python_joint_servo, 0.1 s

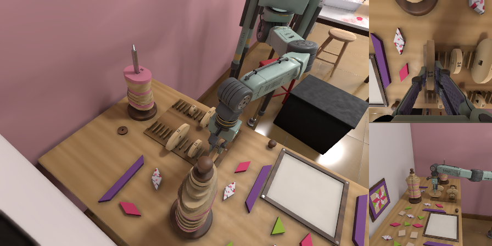R joints -26 102 97 56 -104 -91 160, 890 -20 109, 1 0 -100, -16 -99 0, 15. Torso joints 594. Base. Camera 1310 16 695, -61 -24 -76, -43 90 6
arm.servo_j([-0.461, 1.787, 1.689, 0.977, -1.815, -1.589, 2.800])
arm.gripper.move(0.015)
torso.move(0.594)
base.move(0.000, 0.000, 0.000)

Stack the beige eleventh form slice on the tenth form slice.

arm.servo_j([-0.523, 1.846, 1.638, 1.075, -1.873, -1.560, 2.691])
arm.gripper.move(0.008)
